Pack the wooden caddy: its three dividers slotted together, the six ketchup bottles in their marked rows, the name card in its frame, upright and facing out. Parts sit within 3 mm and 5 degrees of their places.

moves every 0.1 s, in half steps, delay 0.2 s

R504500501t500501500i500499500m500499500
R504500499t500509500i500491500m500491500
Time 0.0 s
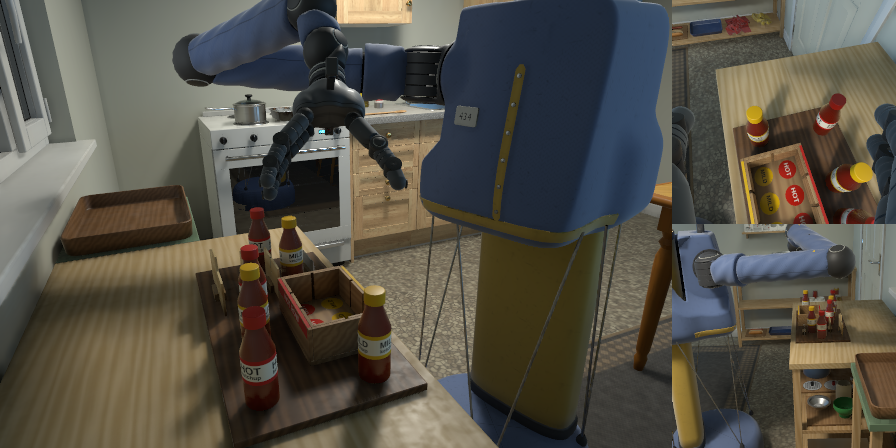C521 R497541405502564423400499497152t500408677i515590678m485590678e422499544

R504498499t500512500i500488500m500488500
R506496501t500511499i500489499m500489499
Rt500508499i500490499m500490499
Rt500506500i500489500m500489500
Rt500506500i500488500m500488500
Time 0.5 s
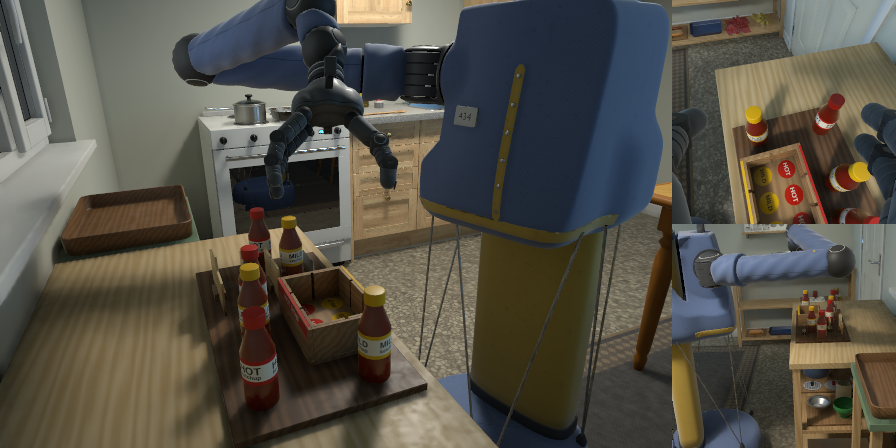C521 R497540405502564423400500497133t500421677i515577678m485577678e422499545

Rt500506500i500488500m500488500
Rt500507500i500488500m500488500
Rt500508500i500488500m500488500
R508500498t500509500i500488500m500488500
R510502498t500509500i500488500m500488500
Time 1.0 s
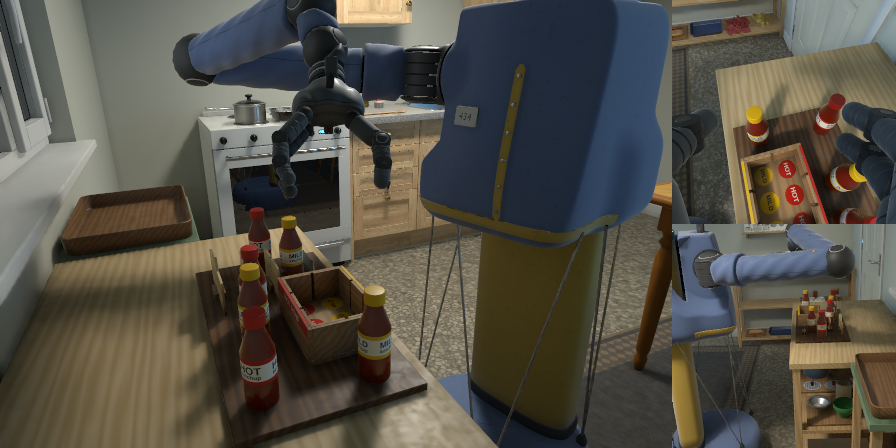C521 R497540405502564423400500497102t500433677i515557678m485557678e422499544

Rt500509500i500488500m500488500
Rt500509500i500488500m500488500
Rt500510500i500488500m500488500
Rt500510500i500488500m500488500
Rt500512500i500489500m500489500 B499499500
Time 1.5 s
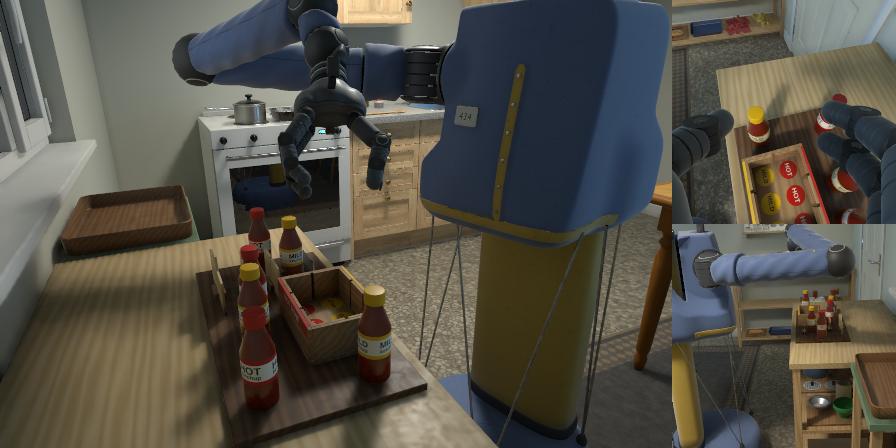C521 R498541405502564423400500497069t500447677i515539678m485539678e422499544

Rt500512500i500495500m500495500 B492492500
Rt500512500i500496500m500496500 B481482500
Rt500512500 B471472501
Rt500503499i500496499m500496499 B463463504
Rt500501500i500499500m500499500 B460459504
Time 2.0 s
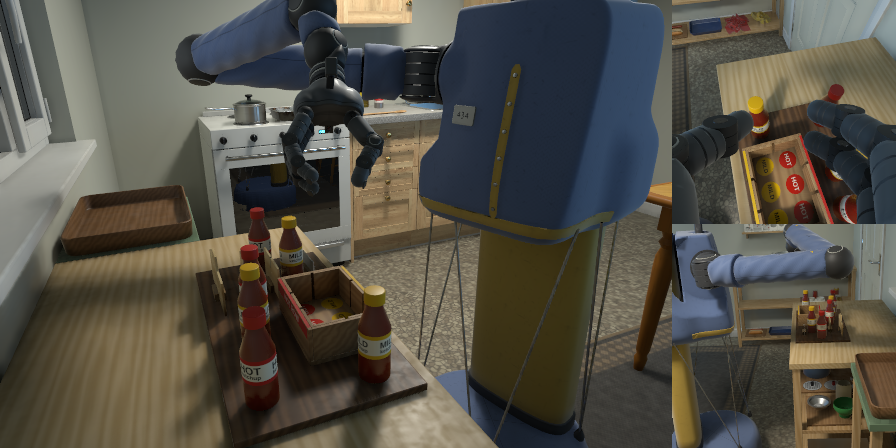C521 R498540415502564423400500498041t500465677i515529678m485529678e424499554

Rt500504499i500498499m500498499 B463463500
Rt500512497i500493498m500493498 B470470497
Rt500501500i500501500m500501500 B480480497
Rt500500501i500503501m500503501 B492491498
hold
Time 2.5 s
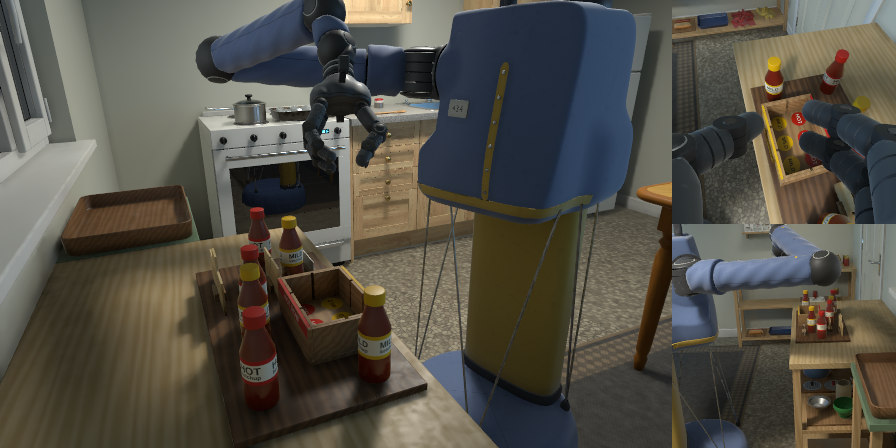C521 R503540440502564423400500497028t500473675i515524677m485524677e427499577

hold
hold
hold
hold
R504500499
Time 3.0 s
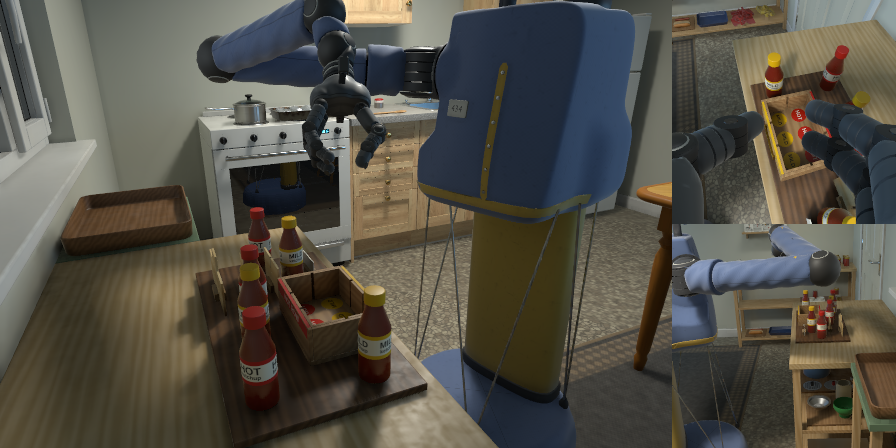C521 R503541440502564423400500497035t500471676i515528678m485528678e427499578

hold
hold
hold
R501502504500504500500
R498504507500510500500
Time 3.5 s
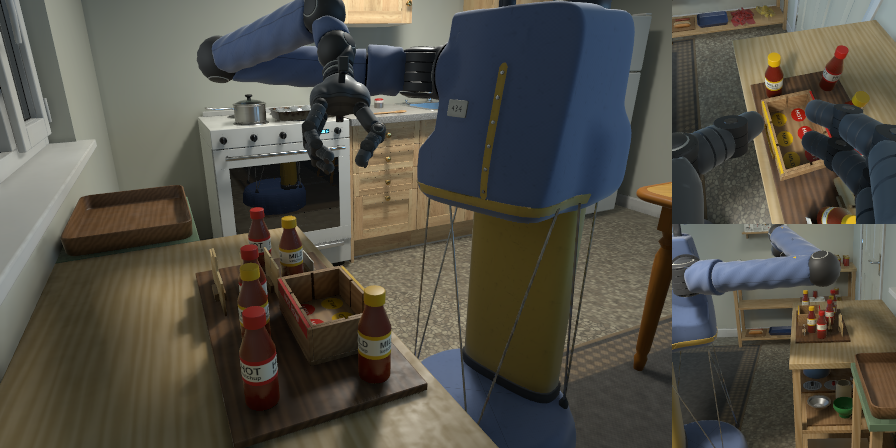C521 R503540440502564423400500497035t500471676i515528678m485528678e427499578

R494508508502518500500
R490510511502524500500
R487512513504530499500
R486516518504534499500e508450492
R486514518504536499500e514422490
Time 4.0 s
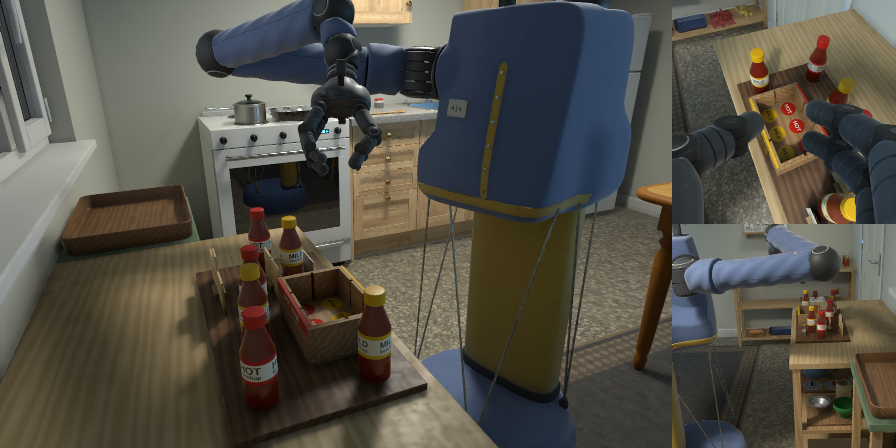C521 R499542443491564424401501512035t500471676i515528678m485528678e428496575

R484512518504536499500e521414485
R481514517506536499500e526414479
R481516517506536499500e533412474
R481514517504536499500e540412470
R482512519504536501500e543414467
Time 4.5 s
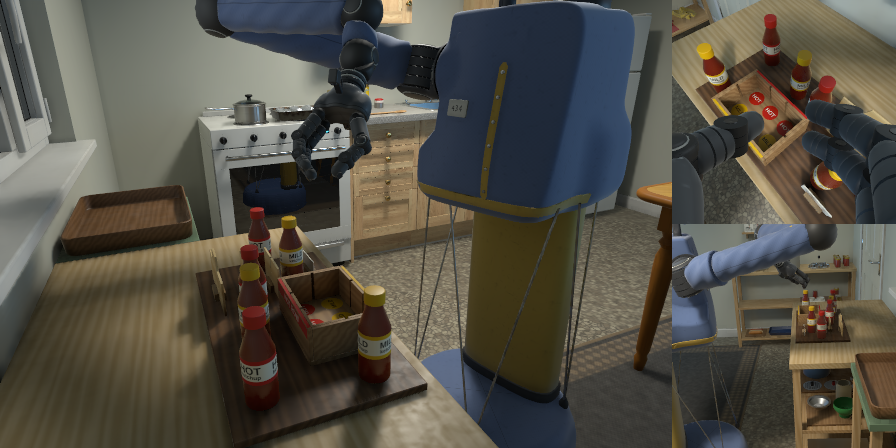C521 R493547448468567434411503546035t500471676i515528678m485528678e437465560

R482512519506538499500e547420464
R481514517506538499500e549426464
R481514517504536499500e553432465
R483514516504536499500e552438467
R481512517504536499500e551444471
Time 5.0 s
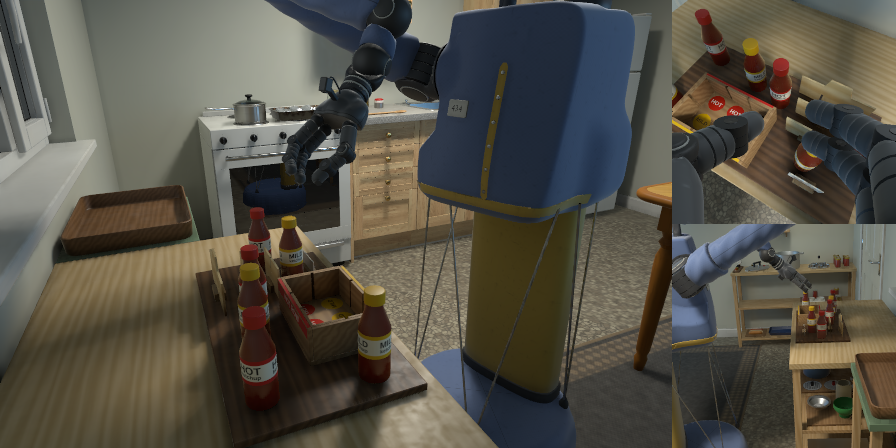C521 R487551453450570448429503571035t500471676i515528678m485528678e450443547

R481512517504536499500e551450471
R483514514504536499500e547458472
R483518514506534499500e543466475
R486522512503528497500e536476479
R490524509502520500500e528482481
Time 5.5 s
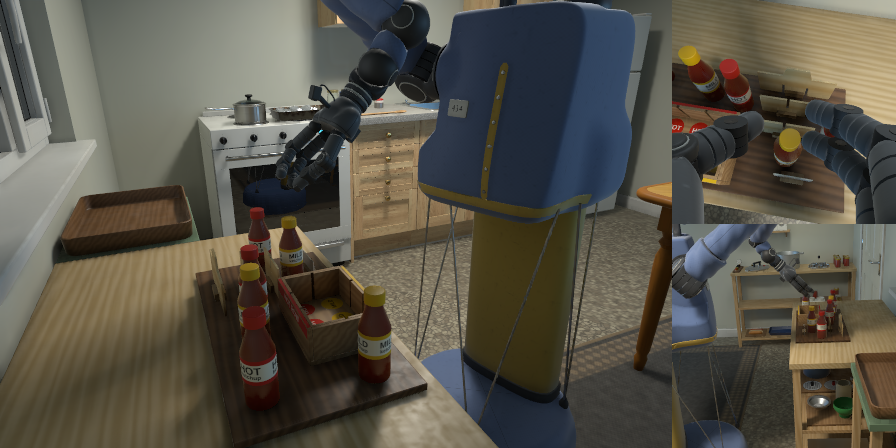C521 R480556458437572471460501591035t500471676i515528678m485528678e474422530

R495524505502512500500e517492484
R500522502502506500500e501502494
R500512502e487508507
hold
hold
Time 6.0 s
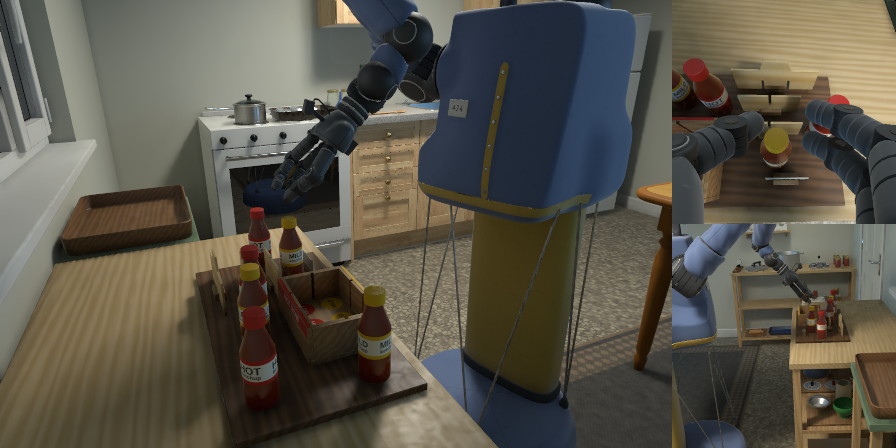C521 R477561460435573479470500595035t500471676i515528678m485528678e484417523

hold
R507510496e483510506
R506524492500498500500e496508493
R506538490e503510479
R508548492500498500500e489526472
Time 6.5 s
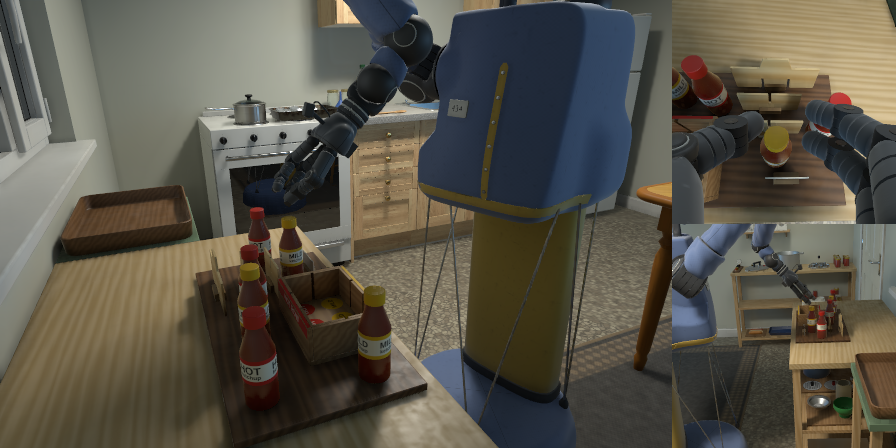C521 R478563460435573479469500595035t500471676i515528678m485528678e485417522

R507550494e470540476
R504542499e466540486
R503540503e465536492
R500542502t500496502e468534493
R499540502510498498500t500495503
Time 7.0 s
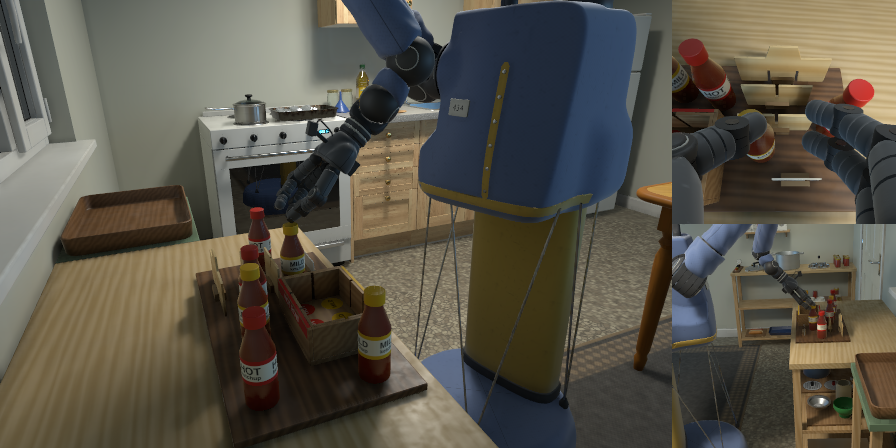C521 R479571458434572476468503595032t500474674i515528678m485528678e488420512

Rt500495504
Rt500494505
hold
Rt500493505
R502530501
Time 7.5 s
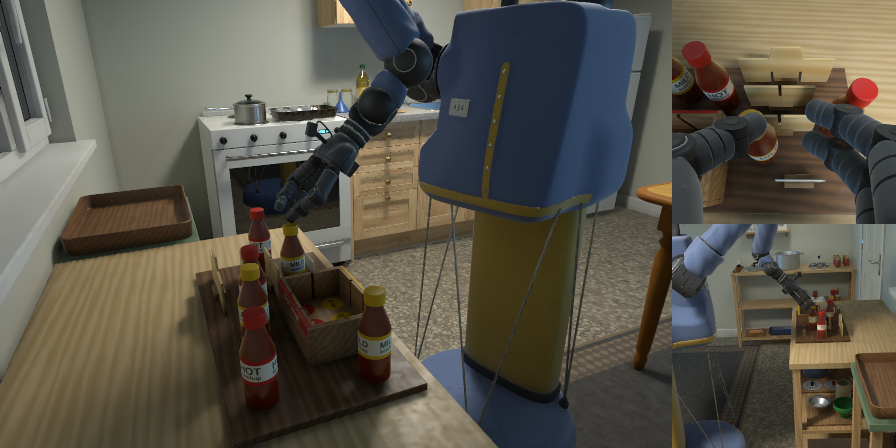C521 R479571458435571473468506594032t500473674i515528678m485528678e487420513

R502522500t500492505
R506510490t500491505
R511500479514500499500
R515492470514500499500t500490504
R517490467t500491502
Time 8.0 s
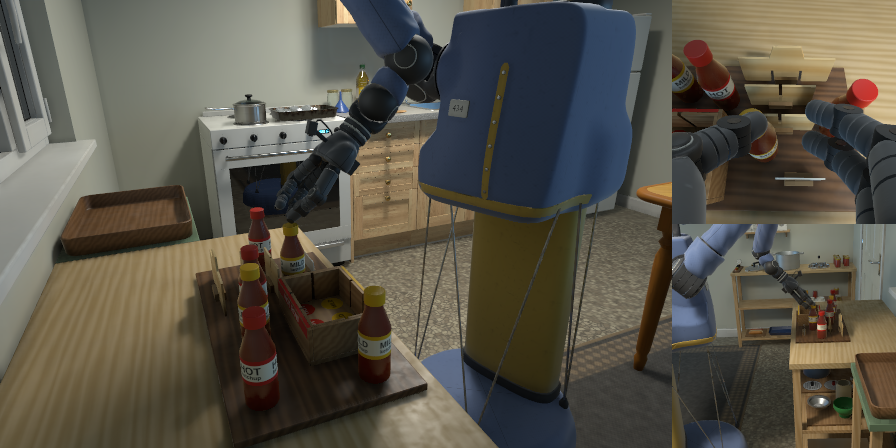C521 R479570456436573476468503595034t500472678i515528678m485528678e488419514

R516492472509500502500
R514494480t500503498
R510496489t500506497
R505500497t500506497
hold
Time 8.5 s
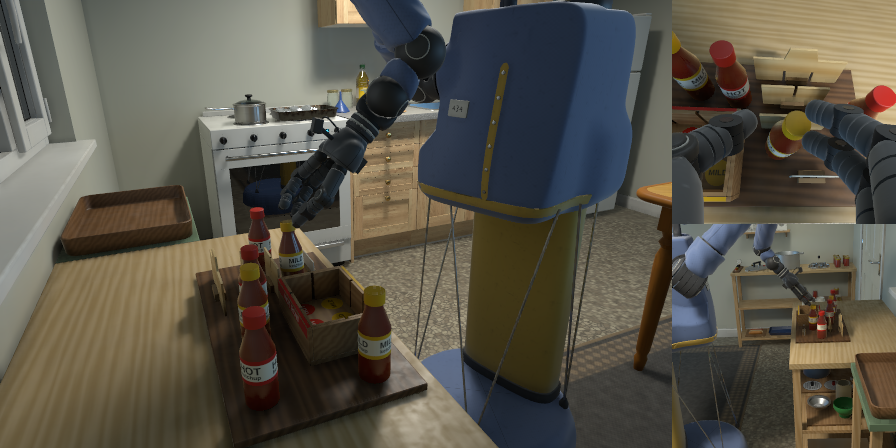C521 R482568449435574480468497595039t500467678i515528678m485528678e492419510

hold
hold
hold
R502502500
hold
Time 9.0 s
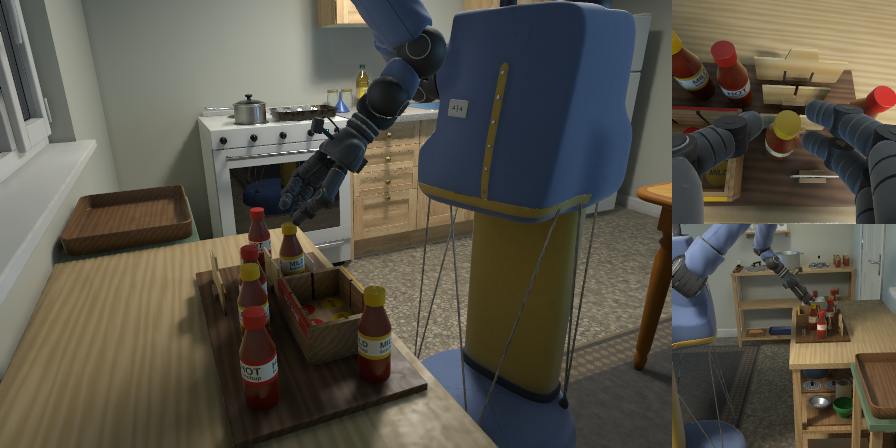C521 R482568449435574480468497595035t500470677i515528678m485528678e492419510

hold
hold
hold
hold
R500506500e475510514
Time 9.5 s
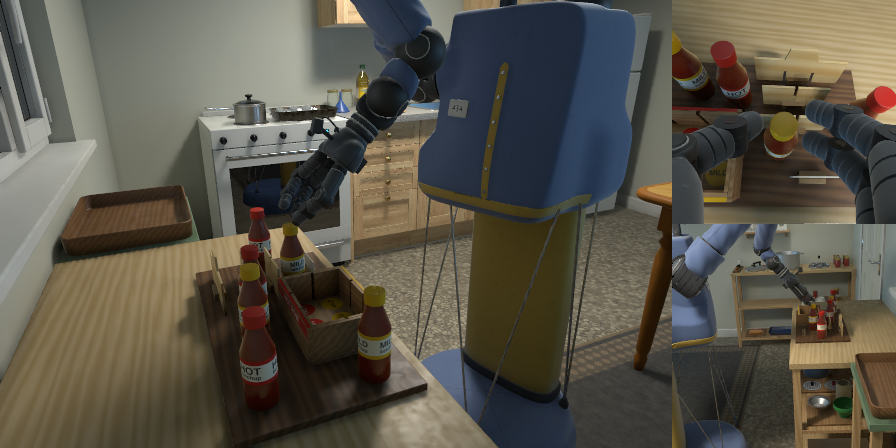C521 R482568449435574480468497595035t500470677i515528678m485528678e492419510

R496514499e472514511
R493524498498500500500e466524504
R493530498e465530498
R498530499498500500500e466530496
R502526500e470526497
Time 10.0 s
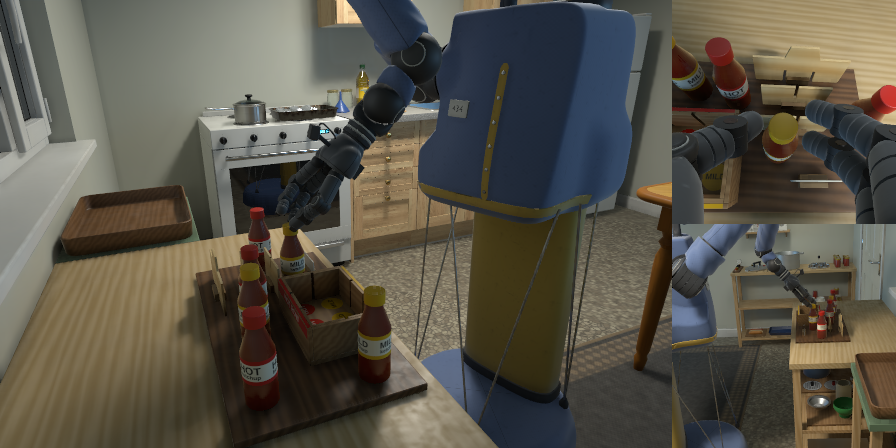C521 R480572449436574480468498595035t500470677i515528678m485528678e490422508

R504518501
R506510499
R504506499
hold
hold
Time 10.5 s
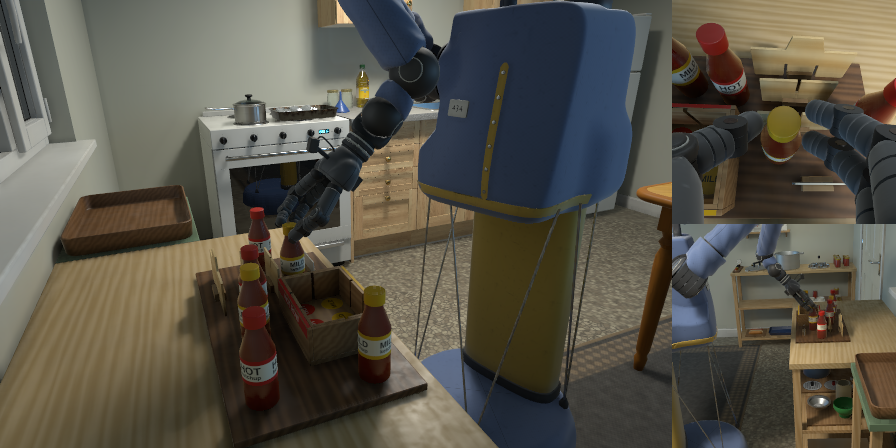C521 R480577449435573479468499595035t500470677i515528678m485528678e490425505

hold
Rt500505500i500495500m500495500
hold
Rt500505500
R504500499t500502500i500495500m500495500
Rt500499500
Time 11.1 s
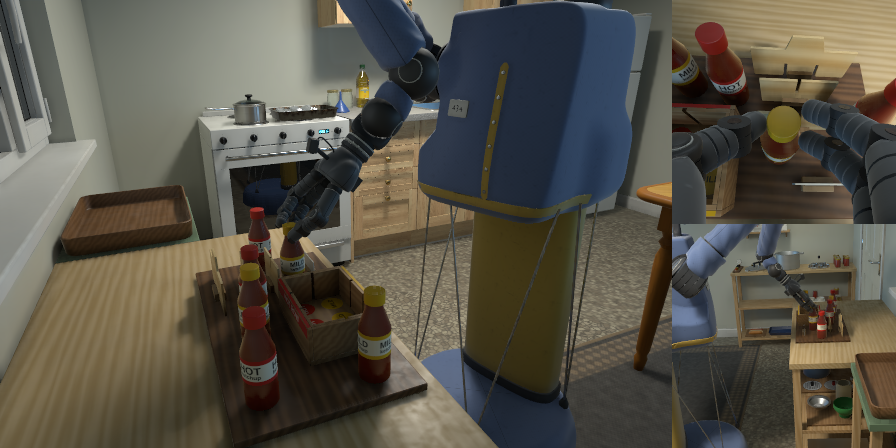C521 R480577449436574479468499595027t500474677i515524678m485524678e490425505

Rt500499500i500495500m500495500
Ri500495500m500495500
Ri500495500m500495500
Ri500501500m500495500
Rt500504499i500498499m500499499
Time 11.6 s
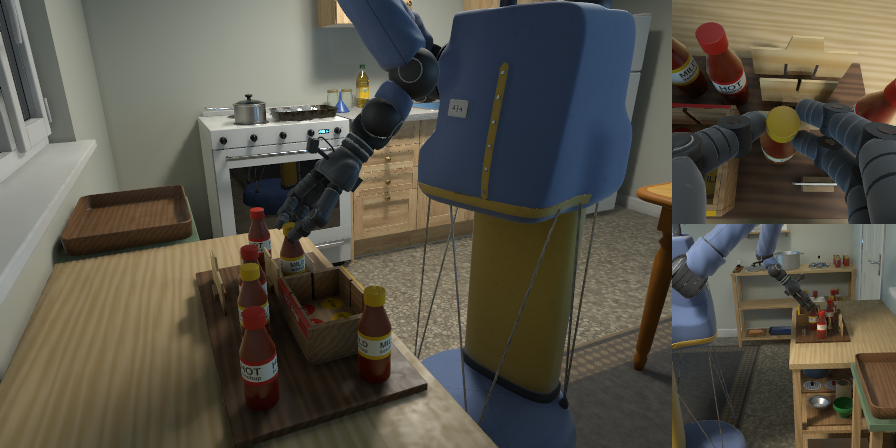C521 R480577449436574479468499595022t500473677i515519678m485517678e490425505

Rt500509497i500495498m500497498
Rt500512496i500491497m500494497
Rt500509497i500493498m500494498
hold
Ri500493498
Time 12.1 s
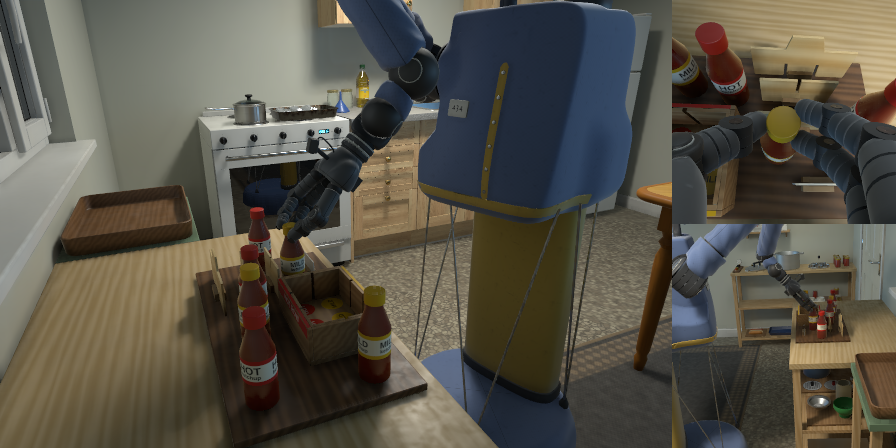C521 R480577449436574479468499595020t500475676i515518678m485517678e490425505

Rm500494498
Ri500492497
R508496500t500509497
R513490501m500493497
R525486500t500510497
R542484502
R556486503t500511496i500491497m500492497
R562492502502500500500
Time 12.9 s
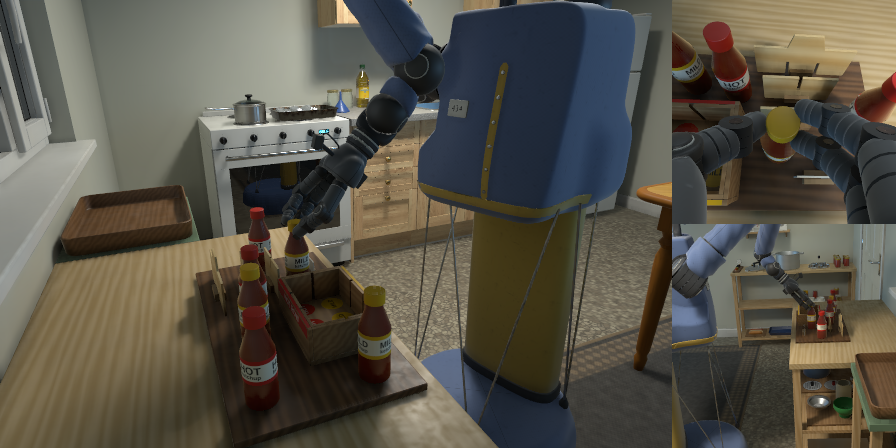C521 R484574450436574479468499595020t500475676i515518678m485517677e493423504

R554500501e517500486
R540504503
R525502502
hold
R504500499
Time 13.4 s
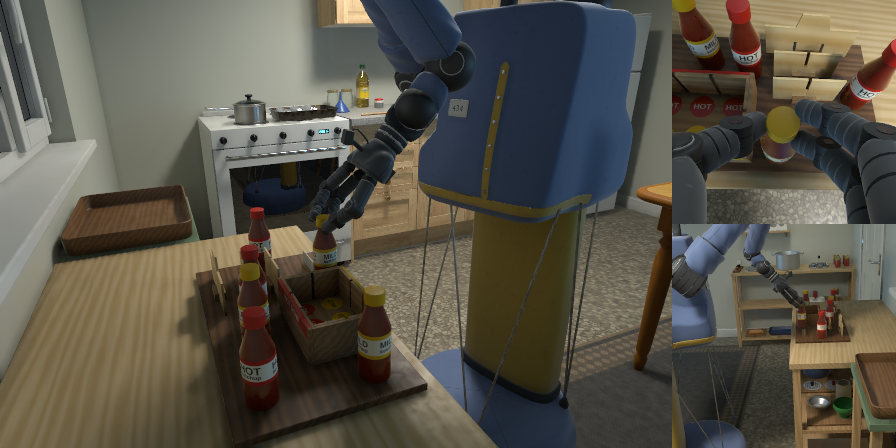C521 R496574450436574480468498595020t500475676i515518678m485517677e502421498

hold
hold
R504502499
R504506501
R502510501
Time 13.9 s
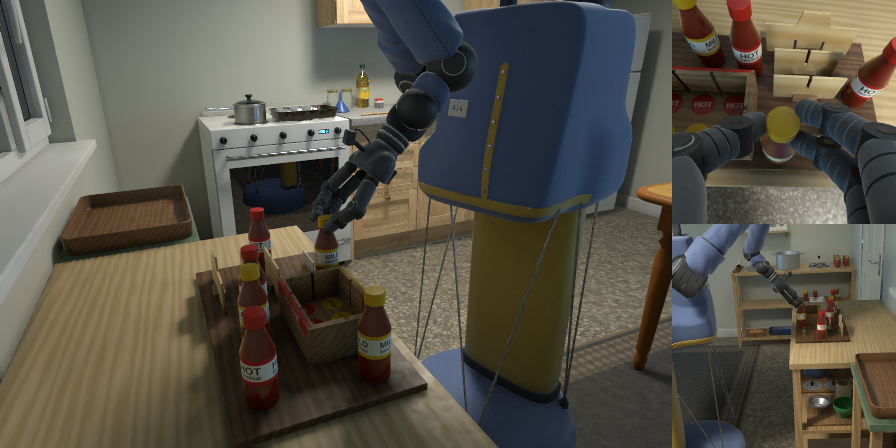C521 R496574450436574480468498595020t500475676i515518678m485517677e502422497

R502514500
R502512500
R504508501
R504502501498500499500
hold
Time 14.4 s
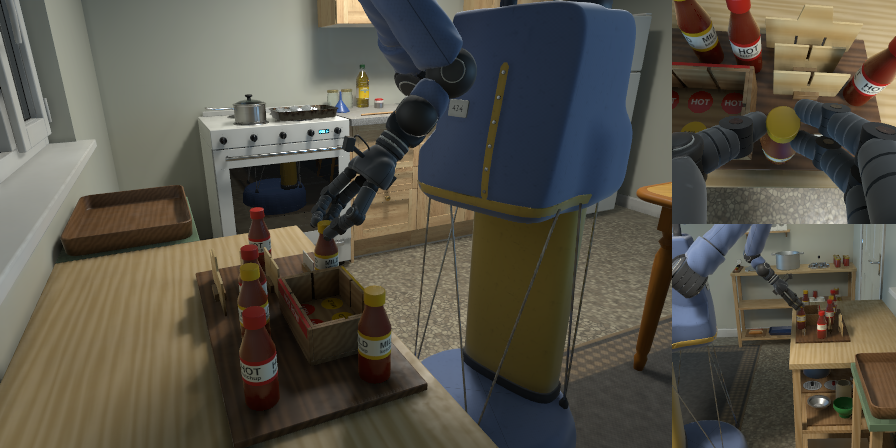C521 R496577450436574480468498595019t500475676i515518678m485517677e502424496

R502502500500500500500
hold
R504502499t500508497i500493497m500494498
Rt500503499i500498499m500498499
Rt500499500i500501500m500501500
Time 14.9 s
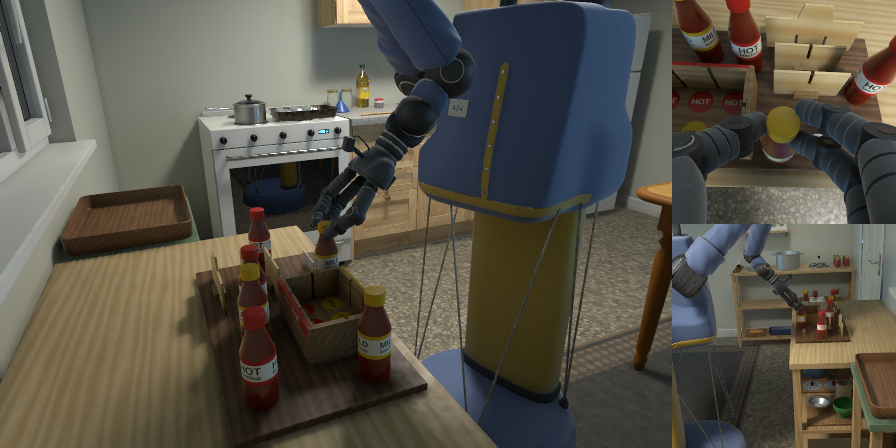C521 R496577450436574479468499595020t500475676i515518678m485517677e501424496

Rt500498500i500502500m500502500
Rt500497500i500503500m500503500
Rt500496500i500504500m500504500
Rt500496500i500508500m500509500
Rt500499500
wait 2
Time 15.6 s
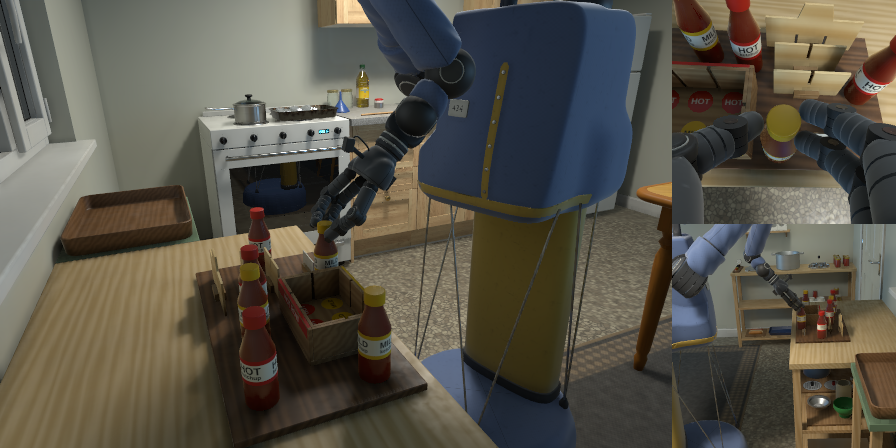C521 R496577450436574479468499595030t500470676i515524678m485522677e501424496

hold
hold
R504484499
R504466499
R504460501
R504464499
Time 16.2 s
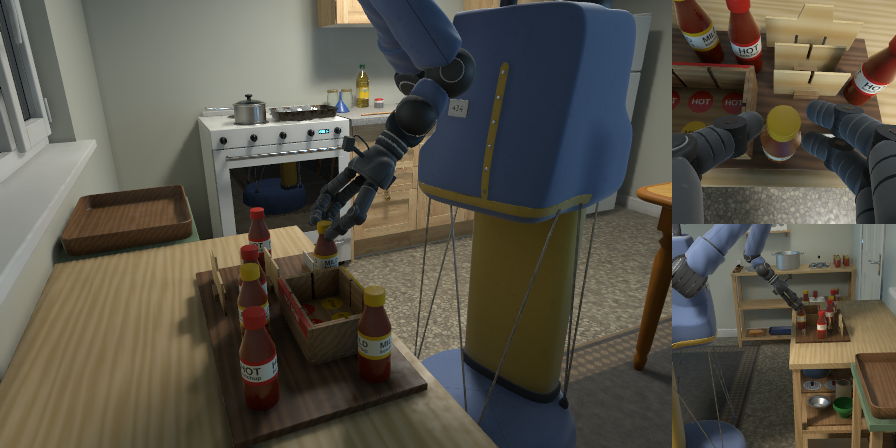C521 R496576450436574479468499595035t500470676i515528678m485527677e501423497

R503478497
hold
hold
hold
R504492499500504500500t500503500i500496500m500497500
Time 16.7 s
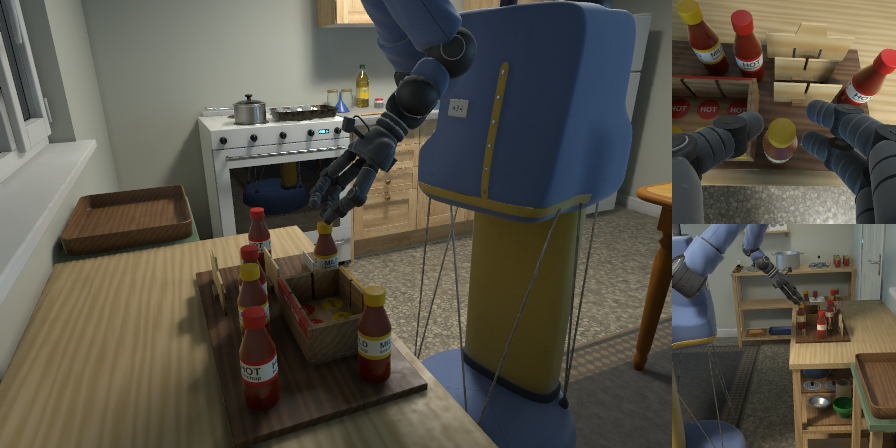C521 R496568450436574479468499595035t500470676i515528678m485527677e501418503

R504482499500510498500t500511500i500489500m500490500e482492527
R504468499497516495500t500502499i500498499m500499500e479484540
R504456499496522491500t500501500i500498500m500499500e481476550
R501446498495528489500t500504500i500496500m500496500e507456554
R501440496495532489500t500503501i500496501m500496501e516452558
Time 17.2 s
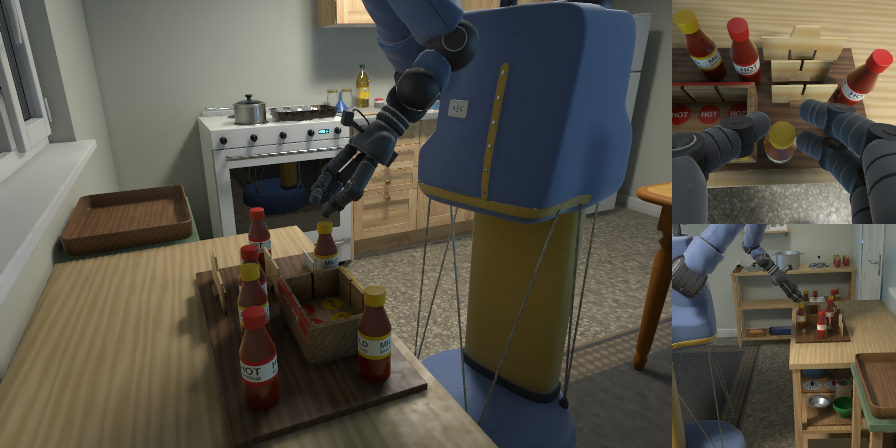C521 R496564450436575483474500597022t500477676i515522678m485522678e502415506

R505436497495534489500t500504500i500495500m500496500e499468556
R503438497495532489500i500498499e478482553
R497440495495532489500t500507498i500495498m500495498e472488548
R492446494497532488500t500501500i500499500m500499500e471494540
R485454487497534488500t500504498i500496499m500496499e468500530
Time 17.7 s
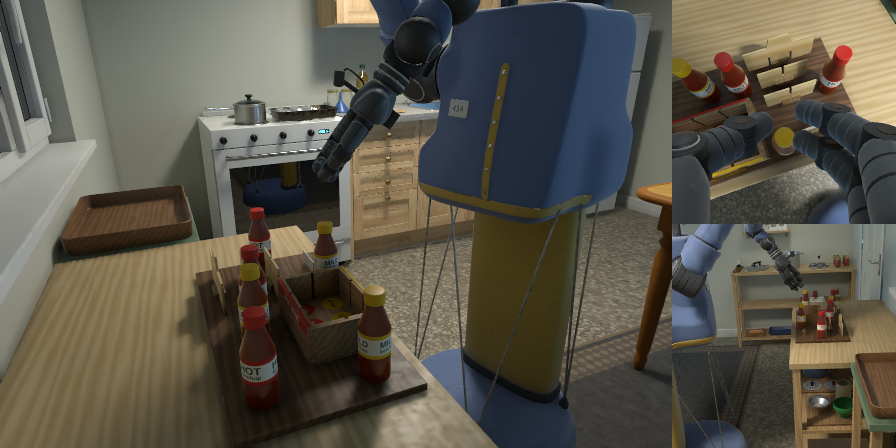C521 R496546450443582499507507600016t500480676i515518678m485519678e507402521

R475460481495534489500t500498501i500502501m500502501
R463470476495532489500m500501501
R454476472495532489500i500502501e477508508
R450480471496532491500e497500503
R454482472494532491500e485512497
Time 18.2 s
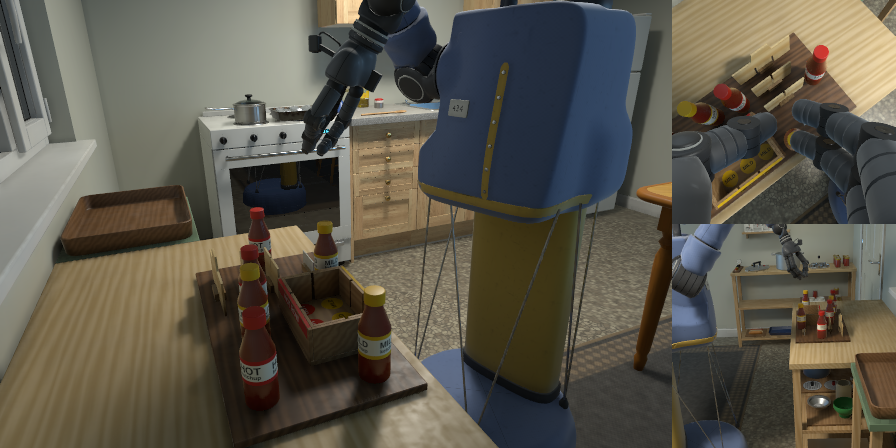C521 R488535446455588512539507592013t500481676i515517678m485518678e503402525

R461494476494532491500
R465510482495532489500
R474530486495532489500
R485546489496532491500
R494556493496530491500
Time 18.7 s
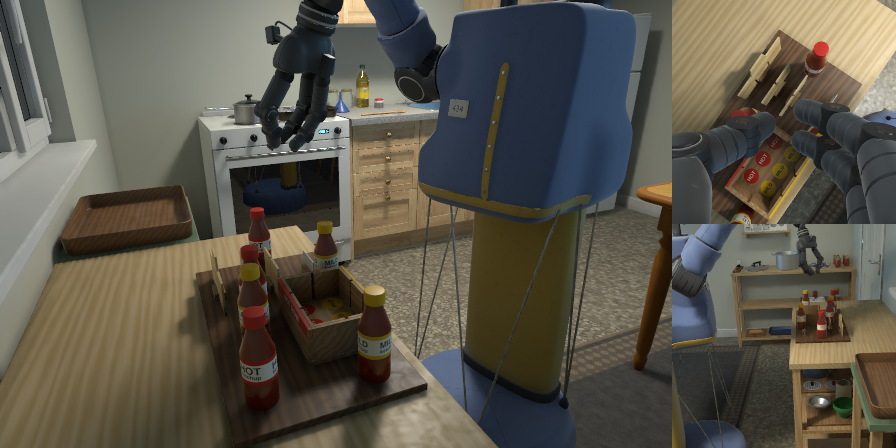C521 R478533440468593520564505577014t500481676i515518678m485518678e499406523

R497562495493532489500
R495562497493532489500e428560499
R493562498495532489500e432560500
R495556497496528491500e435560501
R495550497496524491500e440556506
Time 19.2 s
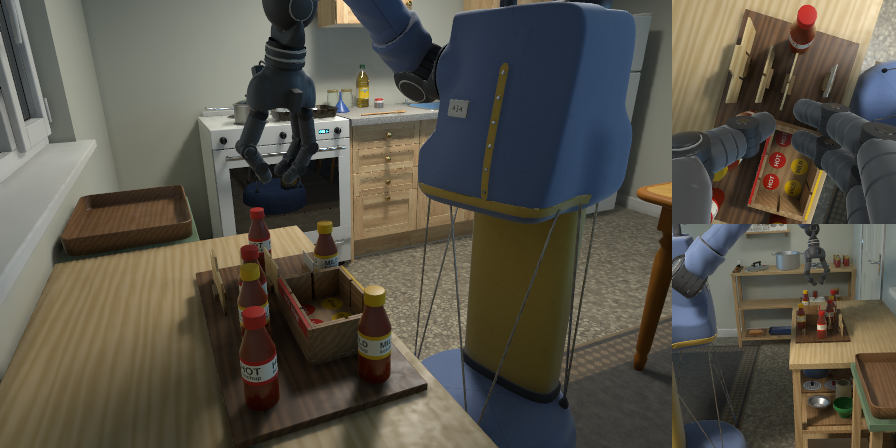C521 R474548438485596523585500553014t500481676i515518678m485518678e484419520

R498536499496518493500
R500522500497512497500
R504510499
hold
R504500499500500500500
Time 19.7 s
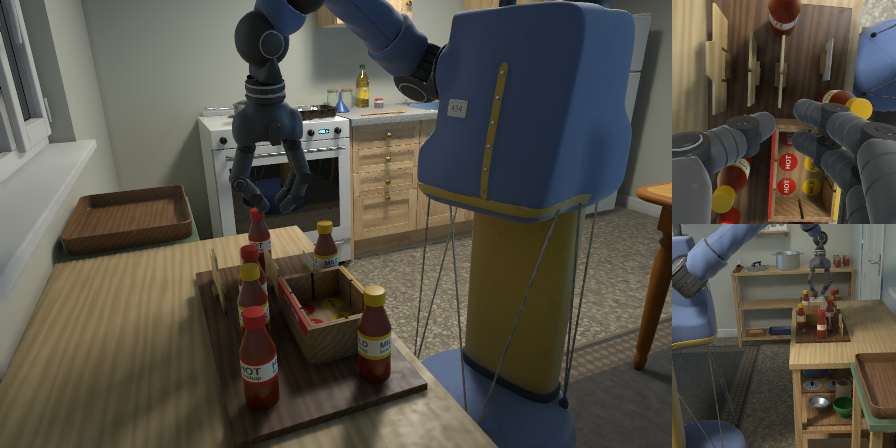C521 R473560438497598522594495535014t500481676i515518678m485518678e473429520

hold
R502500500
hold
hold
R502498500
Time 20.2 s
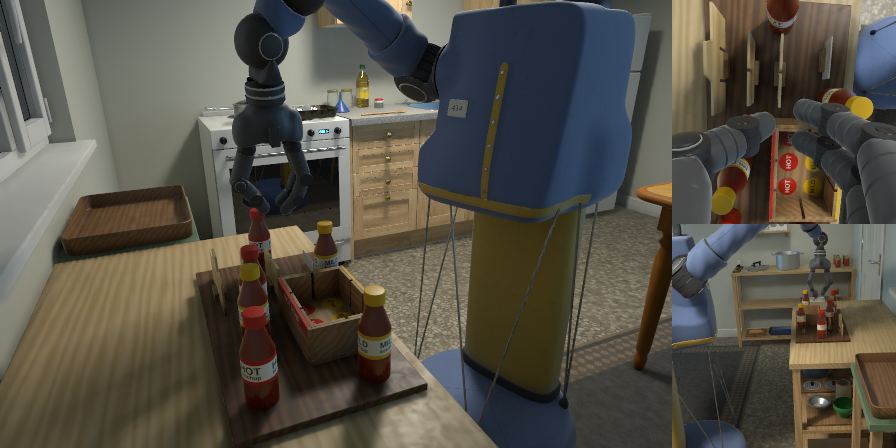C521 R473560438498598522594495534014t500481676i515518678m485518678e472430521

hold
R504500499
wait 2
R501512504
R499526513
R495544522
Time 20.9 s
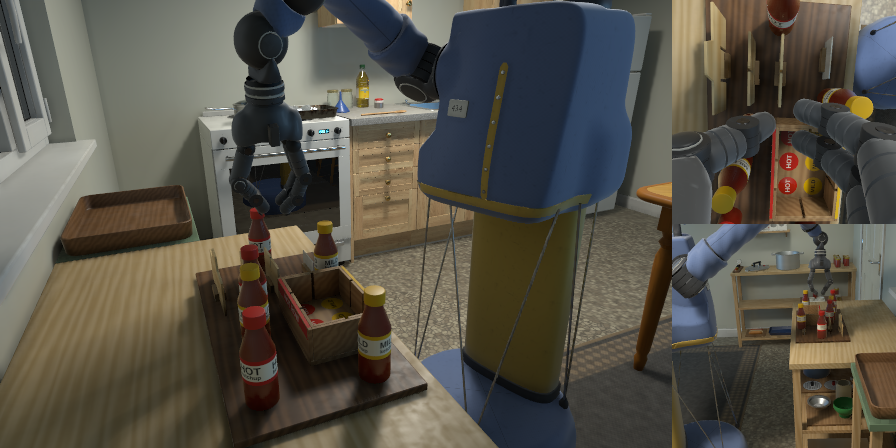C521 R473560437497598522594495534014t500481676i515518678m485518678e472430520

R493560530
R492570535e456544515
R494572534e460544514
R495574530e459548510
R497574523e462552505
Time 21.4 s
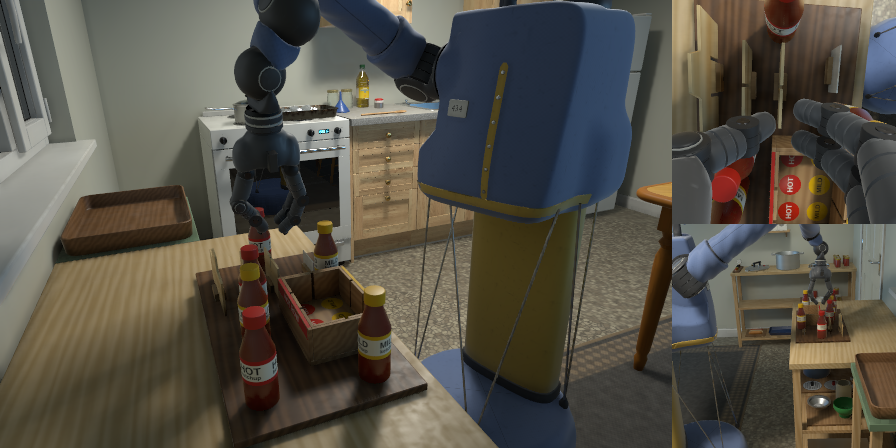C521 R470573444497598522594495534014t500481676i515518678m485518678e465436523

R499562513
R501550506e465556500
R504532501e464554505
R502518501e471542507
Re481528507
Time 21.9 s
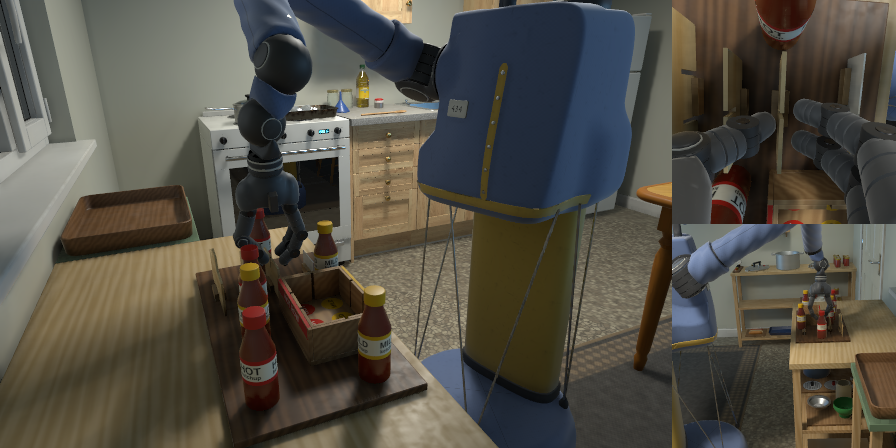C521 R469591449498598522594495534014t500481676i515518678m485518678e458447523

R504500499
hold
hold
Rt500504500i500496500m500495500
Ri500495500
